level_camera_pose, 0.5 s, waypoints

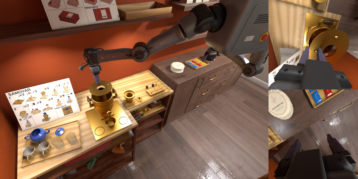R 732 665 1184, -4 99 15, 98 0 21, 94. L -256 646 800, 11 98 -18, 47 -21 -86, 30. Base. Camera 1732, 2 67 74, 100 -3 0
R683666546496599515598500521094 L436662450511598482547479414030 B500500500

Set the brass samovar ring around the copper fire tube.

L436663450509598481548479415019
